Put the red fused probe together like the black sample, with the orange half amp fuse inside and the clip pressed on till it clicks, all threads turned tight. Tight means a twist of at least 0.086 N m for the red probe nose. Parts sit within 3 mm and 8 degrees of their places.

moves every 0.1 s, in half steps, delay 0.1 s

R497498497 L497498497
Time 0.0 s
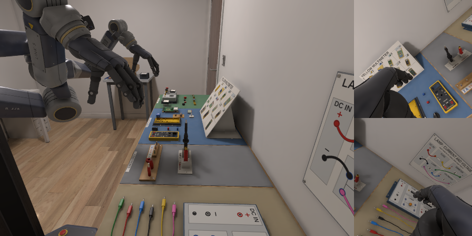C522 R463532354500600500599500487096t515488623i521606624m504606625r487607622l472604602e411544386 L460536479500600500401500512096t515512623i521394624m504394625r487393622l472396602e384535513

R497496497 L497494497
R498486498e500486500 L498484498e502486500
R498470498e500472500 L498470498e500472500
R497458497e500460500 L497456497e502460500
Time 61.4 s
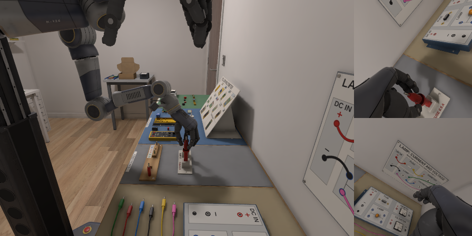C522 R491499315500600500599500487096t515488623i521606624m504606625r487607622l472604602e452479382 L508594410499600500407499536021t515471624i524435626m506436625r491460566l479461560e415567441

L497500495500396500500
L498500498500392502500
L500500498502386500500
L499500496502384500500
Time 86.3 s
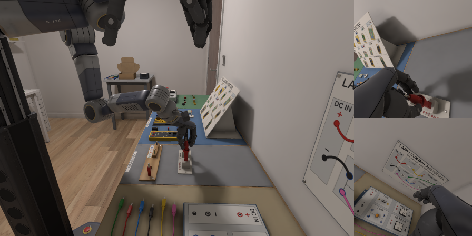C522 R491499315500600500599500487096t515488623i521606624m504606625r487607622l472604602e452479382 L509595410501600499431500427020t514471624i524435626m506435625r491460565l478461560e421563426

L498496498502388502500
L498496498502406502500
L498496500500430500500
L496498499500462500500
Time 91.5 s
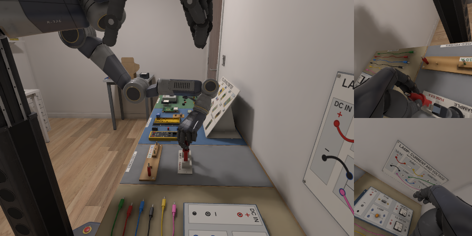C522 R491499315500600500599500487096t515488623i521606624m504606625r487607622l472604602e452479382 L509594409499600499571501571007t519464623i523440625m505444624r490457556l478458551e457547440

Lt495490497i499508498m501501500
Lt499498500i500501500m500501500
L496500499t500501500i500499500m500499500
Lt500502500i500498500m500497500
Lt499503499i500497499m500495500
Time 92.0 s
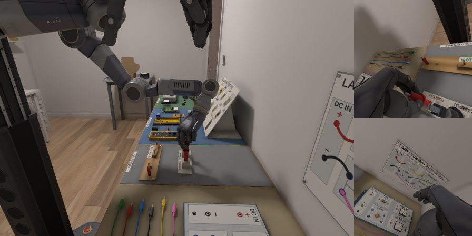C522 R491499315500600500599500487096t515488623i521606624m504606625r487607622l472604602e452479382 L509594409499600499571501571009t520465624i523438626m505445624r490457556l478458551e457547440

Lt498506500i500494500m500490501r500501502l500501501
Lt497512500i500490500m500483501
Lt496510501m501488501r500500505l501502505
Lt497507501i500496500r500501504l500501503
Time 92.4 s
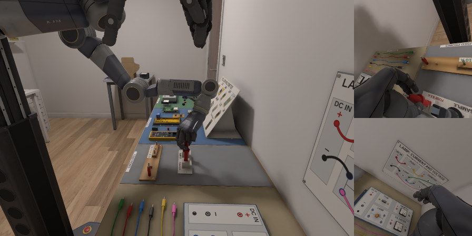C522 R491499315500600500599500487096t515488623i521606624m504606625r487607622l472604602e452479382 L509595410499600500571501571025t519472624i523431626m505434625r490458557l478459552e457547440

Lr500501507l501501505
L498494500500490498500t499501500l501501504
L498486500500464498500r500501503l501501504
L498478502500436500500r500500502l500500502
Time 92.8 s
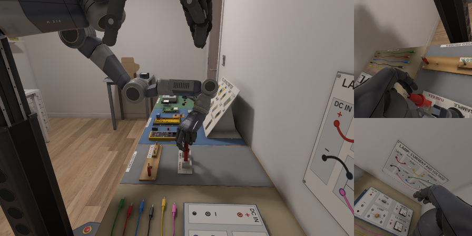C522 R491499315500600500599500487096t515488623i521606624m504606625r487607622l472604602e452479382 L509594409500600500569500573037t516479625i523427626m506427625r490459564l479461557e456547440

L496474501500420500500r500500501l500500501
L496472501500414500500
L498472500500410500500
L498470500500410502500
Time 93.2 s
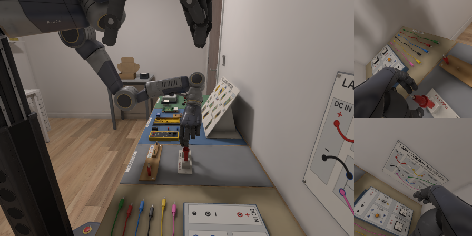C522 R491499315500600500599500487096t515488623i521606624m504606625r487607622l472604602e452479382 L509589410500600500520500598037t515479624i523427626m506427625r490460566l479461559e444556441

L498470498500410502500
L498472500500414500500
L498476500500424500500
L498480500500442500500
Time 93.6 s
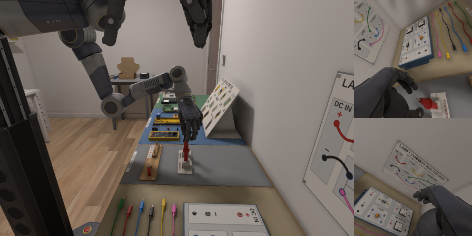C522 R491499315500600500599500487096t515488623i521606624m504606625r487607622l472604602e452479382 L509583410500600500455500589037t515479624i523427626m506427625r490460566l479461560e431563439

L498490498500470500500
hold
L498498500
hold
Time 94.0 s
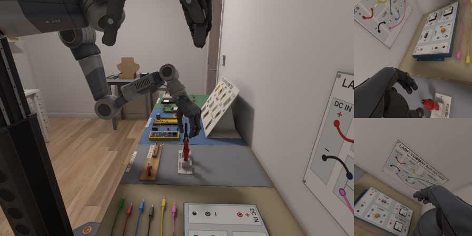C522 R491499315500600500599500487096t515488623i521606624m504606625r487607622l472604602e452479382 L509581410500600500432500574037t515479624i523427626m506427625r490460566l479461560e426565439

Lt500501500i500499500
Lt499506501i499492501m500507497
Lt499517502i496481502m499521482
Lt500527500i495473499m499528462
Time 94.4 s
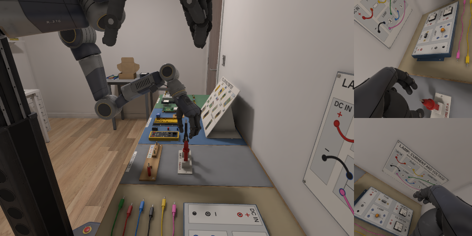C522 R491499315500600500599500487096t515488623i521606624m504606625r487607622l472604602e452479382 L509581410500600500433500574041t515483625i523422626m506432623r490460566l479461560e426565439

Lt501526497i494477496m500518462
Li495487497m501506472
hold
Lm501501494
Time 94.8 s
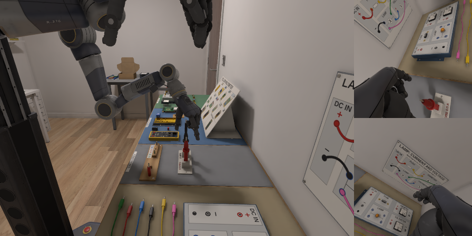C522 R491499315500600500599500487096t515488623i521606624m504606625r487607622l472604602e452479382 L509581410500600500433500574071t515511623i516395624m506456579r490460566l479461560e426565439

Lm500501497
hold
Lm500500499
L489504495500494498500t500486502i500514502
L474512490498484498500t500483502i500517502
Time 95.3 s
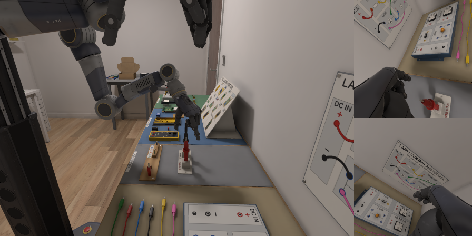C522 R491499315500600500599500487096t515488623i521606624m504606625r487607622l472604602e452479382 L509581410500600500433500574072t515512623i515395624m506457574r490460566l479461560e426565439

L449524480498470498500t500485501i500515501
L425534469498452498500t500489500i500511500
L410540464499442496500t500489500i500510500
L404542462499438496500t500488500i500511500
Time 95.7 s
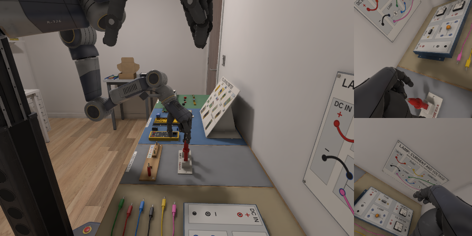C522 R491499315500600500599500487096t515488623i521606624m504606625r487607622l472604602e452479382 L499586405501600499418501557044t515494625i515414626m506457574r490460566l479461560e411568442

L406542463497438495500t500490500i500511500
L412540464497440495500t500491500i500505500
L429532470497450495500t500493500i500506500
L453522479499464496500t500497499i500508499m500500499
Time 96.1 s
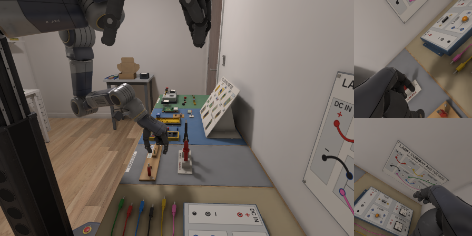C522 R491499315500600500599500487096t515488623i521606624m504606625r487607622l472604602e452479382 L479595397505600500401505515024t515481625i515427626m506457574r490460566l479461560e394567452

L474512490500480498500t500498500i500503500m499500500
L489504495500492500500m500500501
Lm500500501
hold
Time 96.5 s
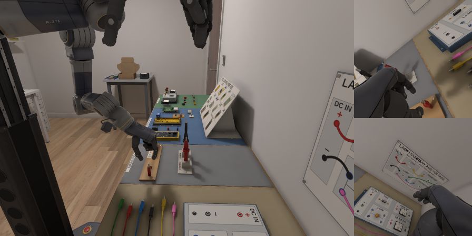C522 R491499315500600500599500487096t515488623i521606624m504606625r487607622l472604602e452480382 L472598394507600500400507498018t515477625i515431626m506457574r490460566l479461560e393566454

hold
L500516502t500496499i500504499
L500534502t500489497i501511497m500500498r500500499l500500499
L500542500t500496499i500504499m500500499r500501500l501500500
